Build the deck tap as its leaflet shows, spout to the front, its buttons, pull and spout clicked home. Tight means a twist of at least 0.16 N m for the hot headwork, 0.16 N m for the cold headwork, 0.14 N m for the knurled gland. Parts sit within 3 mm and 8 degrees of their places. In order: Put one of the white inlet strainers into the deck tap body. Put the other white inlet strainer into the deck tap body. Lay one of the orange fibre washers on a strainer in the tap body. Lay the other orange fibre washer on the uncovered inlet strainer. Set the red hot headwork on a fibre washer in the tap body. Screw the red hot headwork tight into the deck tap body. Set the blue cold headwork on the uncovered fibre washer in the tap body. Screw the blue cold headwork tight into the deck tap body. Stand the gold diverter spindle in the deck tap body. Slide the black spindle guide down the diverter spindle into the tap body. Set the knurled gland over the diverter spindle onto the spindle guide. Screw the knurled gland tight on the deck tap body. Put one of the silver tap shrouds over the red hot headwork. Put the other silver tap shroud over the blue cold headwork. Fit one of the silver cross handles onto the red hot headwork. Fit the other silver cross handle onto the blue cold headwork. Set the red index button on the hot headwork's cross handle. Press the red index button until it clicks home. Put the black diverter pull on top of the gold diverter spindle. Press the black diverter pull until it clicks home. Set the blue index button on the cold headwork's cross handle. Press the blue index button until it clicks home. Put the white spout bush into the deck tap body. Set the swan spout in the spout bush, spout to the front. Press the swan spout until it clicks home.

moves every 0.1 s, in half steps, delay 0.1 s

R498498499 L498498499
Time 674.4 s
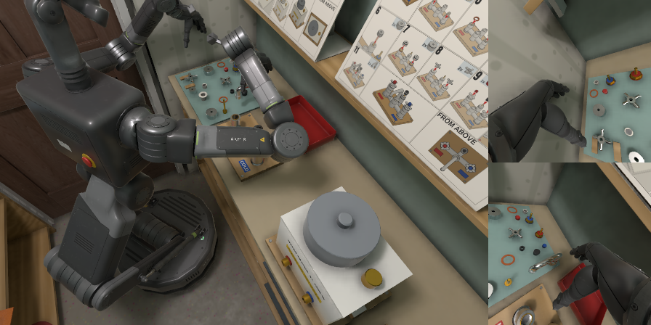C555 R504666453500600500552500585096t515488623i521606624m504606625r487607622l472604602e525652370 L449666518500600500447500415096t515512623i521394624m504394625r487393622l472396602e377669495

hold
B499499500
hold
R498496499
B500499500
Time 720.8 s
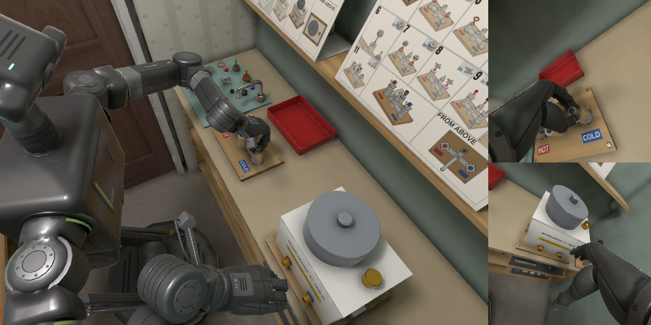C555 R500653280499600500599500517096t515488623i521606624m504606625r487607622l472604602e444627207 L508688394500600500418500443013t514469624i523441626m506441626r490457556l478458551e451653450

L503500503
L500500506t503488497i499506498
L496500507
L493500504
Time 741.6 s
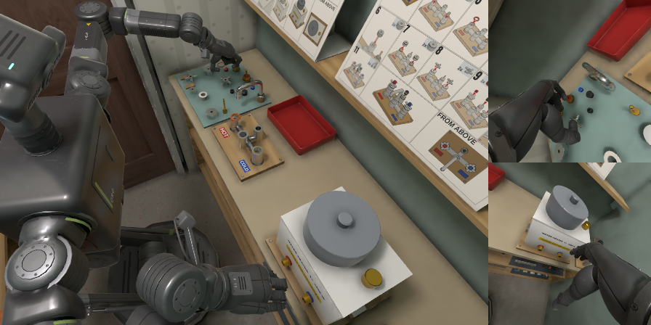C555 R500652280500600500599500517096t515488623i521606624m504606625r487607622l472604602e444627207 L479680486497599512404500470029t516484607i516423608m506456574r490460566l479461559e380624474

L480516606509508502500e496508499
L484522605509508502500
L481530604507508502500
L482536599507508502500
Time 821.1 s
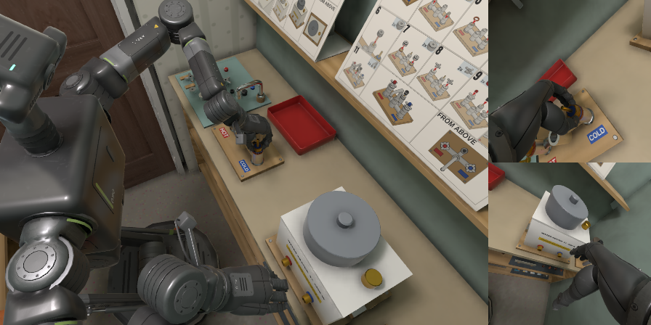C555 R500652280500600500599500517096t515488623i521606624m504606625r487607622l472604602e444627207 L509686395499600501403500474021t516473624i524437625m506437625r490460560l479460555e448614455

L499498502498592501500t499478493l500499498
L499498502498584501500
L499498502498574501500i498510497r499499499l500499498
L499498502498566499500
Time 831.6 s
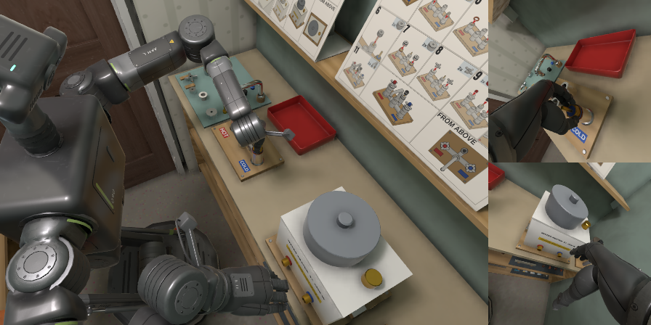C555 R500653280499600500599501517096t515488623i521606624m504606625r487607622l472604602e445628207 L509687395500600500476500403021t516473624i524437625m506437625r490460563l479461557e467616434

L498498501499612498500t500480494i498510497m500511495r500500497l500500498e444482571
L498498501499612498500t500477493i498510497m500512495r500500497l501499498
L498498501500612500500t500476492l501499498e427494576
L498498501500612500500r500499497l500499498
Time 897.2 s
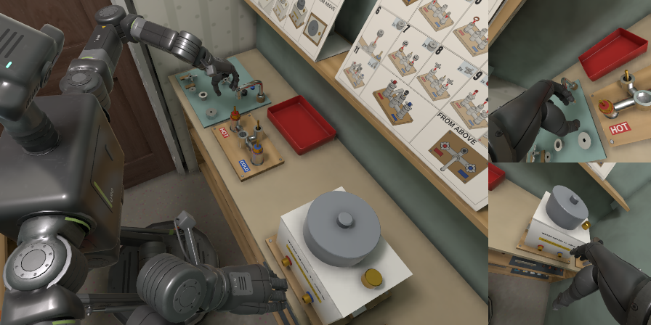C555 R500652280500600500599500517096t515488623i521606624m504606625r487607622l472604602e444627207 L480672449500600500417500444039t515480625i524426625m507426625r490460566l479461559e391628475

L423514578e379488472
L425520577e389492465
L427524576500498500500e402494461
L428530574e414490459
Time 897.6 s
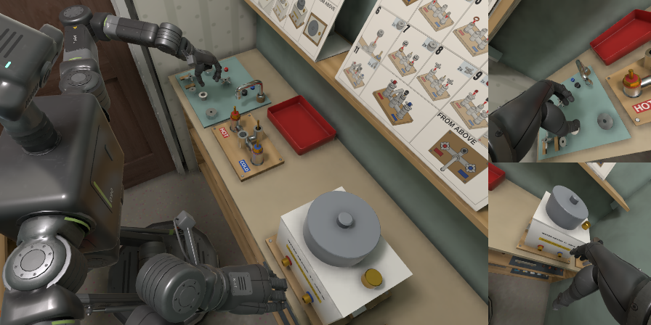C555 R499652280500600500599500517096t515488623i521606624m504606625r487607622l472604602e444627207 L464675464500600500417500444039t515480625i524426625m507426625r490460566l479461559e366625470

L430538573e427488459
L435550568e441488464
L445556559e458492473
L460558541e476498484
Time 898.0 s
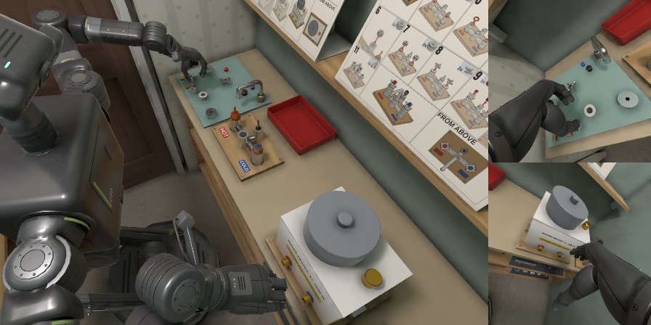C555 R499652280500600500599500517096t515488623i521606624m504606625r487607622l472604602e444627207 L449683479500600500417500443039t515480625i524426625m507426625r490460566l479461559e351623462

L476554526
L489544512
L497526505
L501512502
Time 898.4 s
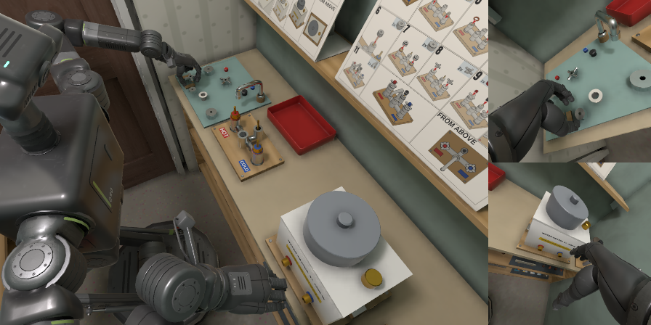C555 R499652280500600500599500517096t515488623i521606624m504606625r487607622l472604602e444627207 L443694485500600500417500444039t515480625i524426625m507426625r490460566l479461559e348623460

hold
hold
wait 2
L504498499
L504506499
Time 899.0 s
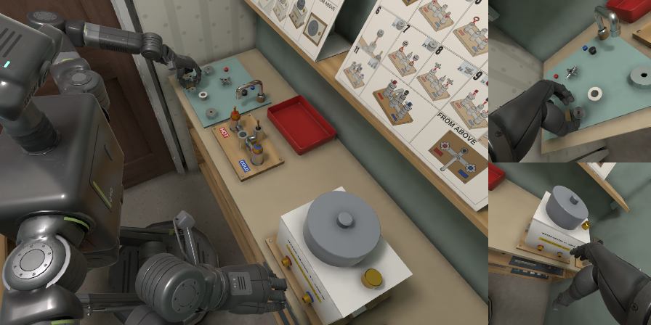C555 R499652280500600500599500517096t515488623i521606624m504606625r487607622l472604602e444627207 L442696486500600500418500443039t515480625i524426625m507426625r490460566l479461559e348623460

L504520499
L502532499
L502534499
L502530499t500493500i500505500m500505500
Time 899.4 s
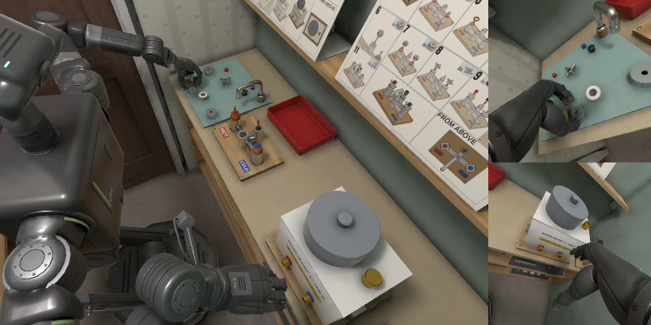C555 R499652280500600500599500517096t515488623i521606624m504606625r487607622l472604602e444627207 L443699486500600500418500443039t515480625i524426625m507426625r490460566l479461559e350623461

L502522499
L502512499t500494500i500505500m500505500
Lt500495500i500505500m500505500
Lt500495500i500505500m500505500
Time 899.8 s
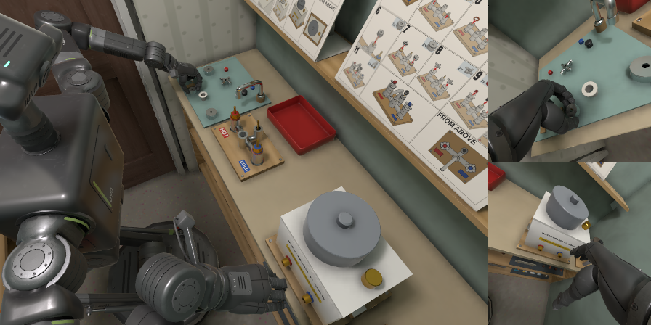C555 R499652280500600500599500517096t515488623i521606624m504606625r487607622l472604602e444627207 L443704486500600500418500443028t515474625i524431625m507431625r490460566l479461559e351624462

Lt500500499i500503500m500505500
Lt501495498m500502499
Lt501488497i499505499m500504498r500500498l500500498
Lt502481495i499507498m499506497r500500497
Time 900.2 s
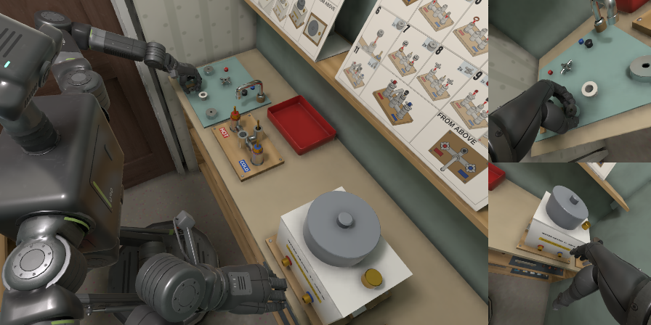C555 R499652280500600500599500517096t515488623i521606624m504606625r487607622l472604602e444627207 L443704486500600500418500443025t515474624i524434626m507435626r490460566l479461559e351624462

Lt502481495i499508497m499508497l500500497
Lt501482495i499510497r500500497
Lt501483495m500509497r500500497l501499498
Lr500500497l501499498
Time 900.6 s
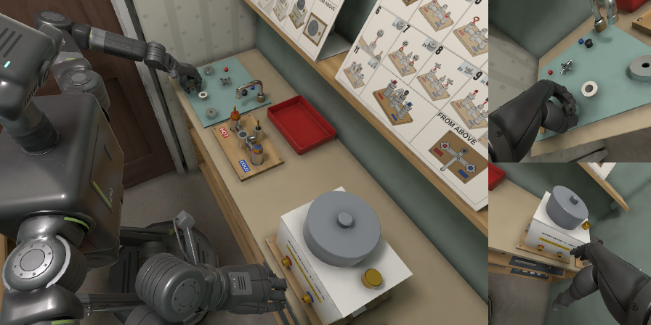C555 R499652280500600500599500517096t515488623i521606624m504606625r487607622l472604602e444627207 L443705486500600500418500443022t515471624i524434625m506434625r490460563l479461556e351624462

Lr500500497l500499498
hold
Lr500499497l500500498
hold
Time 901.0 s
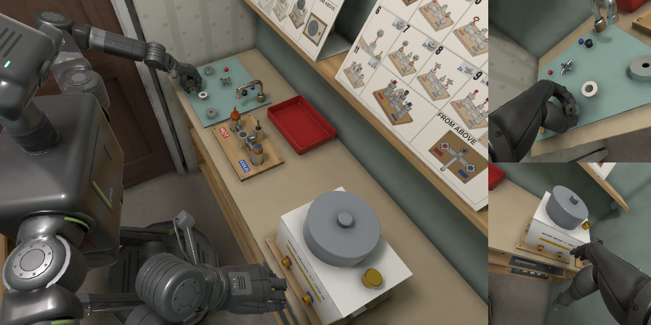C555 R499652280500600500599500517096t515488623i521606624m504606625r487607622l472604602e444627207 L443705486500600500418500443022t515471624i525434625m506434625r491460558l479459553e351624462

L504498499l500499498
L506498498r499499499
hold
hold
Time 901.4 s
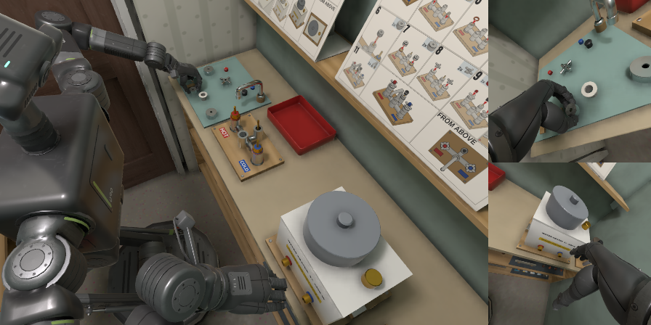C555 R499652280500600500599500517096t515488623i521606624m504606625r487607622l472604602e444627207 L443705485500600500418500443022t515471624i525434625m506434625r490459557l478458552e351624462

Lr500498499l500500499
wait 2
L502494499
L501488498
L501474498500498500500
L505456496500494500500e487502491
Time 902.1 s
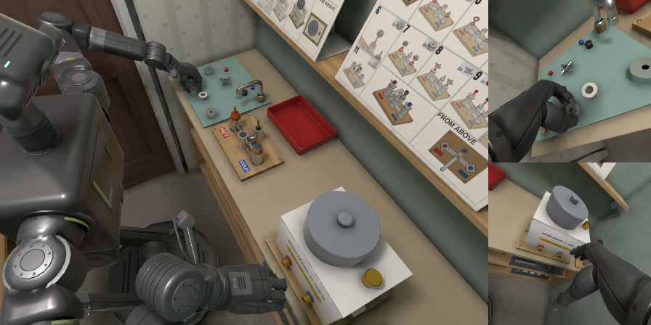C555 R499652280500600500599500517096t515488623i521606624m504606625r487607622l472604602e444627207 L443704485500600500418500443022t515471624i525434625m506434625r490457556l478458551e351624462

L515434487500486500500
L526420475500478500500
L542420458500470500500
L553428446501466502500
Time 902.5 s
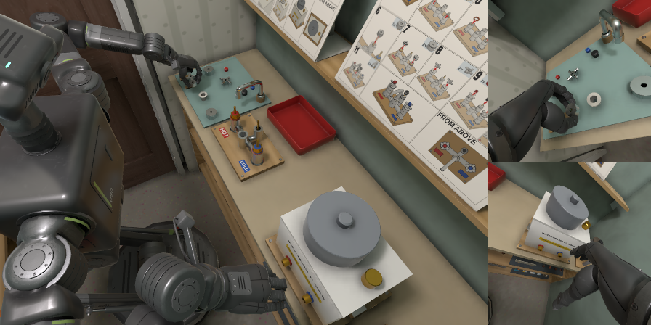C555 R499652280500600500599500517096t515488623i521606624m504606625r487607622l472604602e444627207 L445692483501600500423500436022t515471624i525434625m506434625r490457556l478458551e350625461

L560440442501462502500
L562452442500460500500
L563462439500460500500
L561468440500462500500
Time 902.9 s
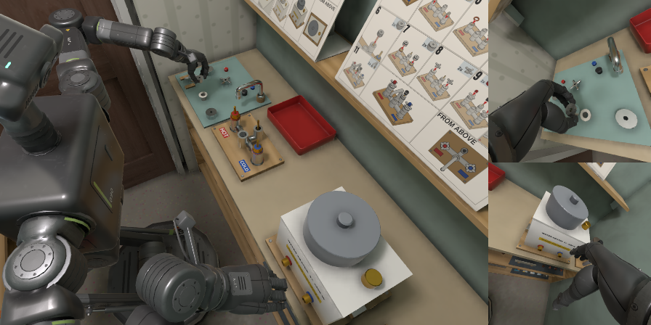C555 R500652280500600500599500517096t515488623i521606624m504606625r487607622l472604602e444627207 L456679472500600500442500418022t515471624i525434625m506434625r490457556l478458551e364626469

L561474440501462502500
L562478442501462502500
L560482442501462502500
L559484440500462500500e636496494
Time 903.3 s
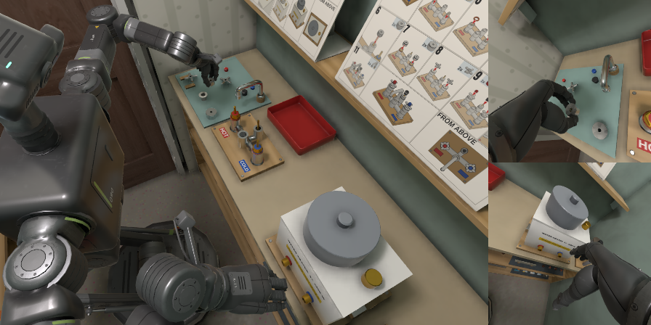C555 R500652280500600500599500517096t515488623i521606624m504606625r487607622l472604602e444627207 L468674460500600500466500406022t515471624i525434625m506434625r490457556l478458551e391628475

L561486438498462501500e633486483
L563488437498462501500e631458469
L564490435500460500500e625436458
L566488434502460499500e621432445
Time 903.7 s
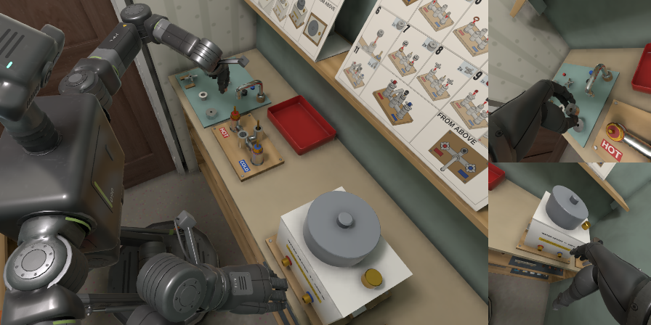C555 R500652280500600500599500517096t515488623i521606624m504606625r487607622l472604602e444627207 L481671448500600499493499400022t515471624i525434625m506434625r490457556l478458551e418625472

L570492429500462500500e618446433
L574496426498464501500e613456424
L575502423500468500500e601456413
L572504426500474500500e587450409
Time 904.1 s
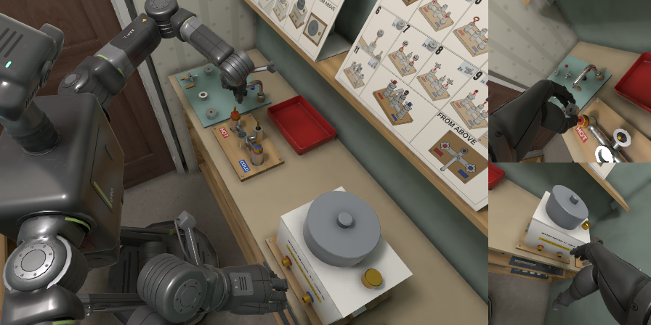C555 R500653280500600500599500517096t515488623i521606624m504606625r487607622l472604602e444627207 L495670434500600500520500402022t515471624i525434625m506434625r490457556l478458551e442613460

L562512435500486500500e570458414
L550514450e551470428
L529520470499500498500e530486455
L511520488e513498481
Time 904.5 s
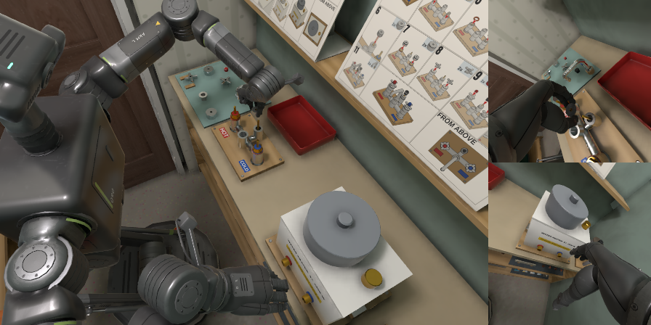C555 R500653280499600500599501517096t515488623i521606624m504606625r487607622l472604602e444627207 L510673419499600501532501405022t515471624i525434625m506434625r490457556l478458551e459604440

L500514500
hold
hold
hold
